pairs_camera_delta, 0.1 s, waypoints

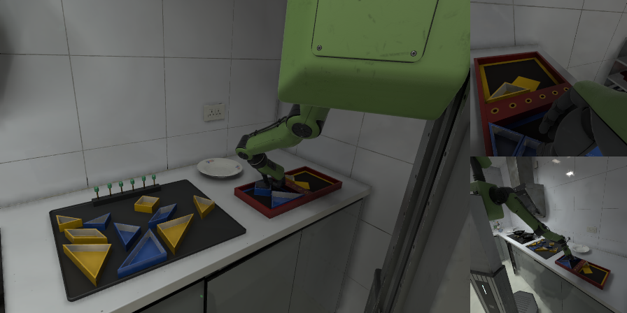R 142 105 1131, -3 69 72, 99 13 -8, 13, tips 15 33 124, 23 61 125, 7 61 125, -10 40 66. Base. Camera 550, 6 -93 -36

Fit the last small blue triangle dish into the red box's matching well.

position x=-4 y=-22 z=-5 rotation rx=-0.9 ry=-3.0 rz=-3.5 grip=-1 thumb thumb_x=+0 thumb_y=+0 thumb_z=+0 index index_x=+0 index_y=-1 index_z=+0 middle middle_x=+0 middle_y=-1 middle_z=+0 ring ring_x=+0 ring_y=+0 ring_z=+0 | base forward=+0 left=+0 turn_left=+0.0
